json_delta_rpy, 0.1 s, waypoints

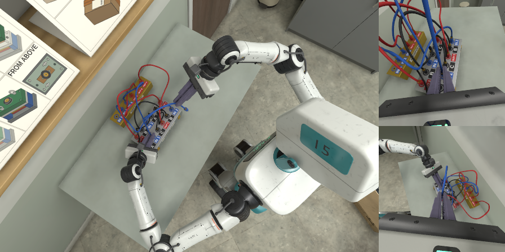R 469 159 386, 13 60 -79, 98 -21 1, 5. L 504 319 120, 44 -54 -72, -79 -62 -2, 8. Base. Camera 249 290 1085, 17 -14 -97, -65 -76 0

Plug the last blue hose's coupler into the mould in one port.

{"right": {"position": {"x": 1.9, "y": 1.0, "z": -0.8}, "rotation": {"roll": -0.1, "pitch": 0.2, "yaw": -0.3}, "grip": 0.00}, "left": {"position": {"x": -2.8, "y": 1.3, "z": -32.4}, "rotation": {"roll": 1.6, "pitch": 3.0, "yaw": 0.1}, "grip": 0.00}}
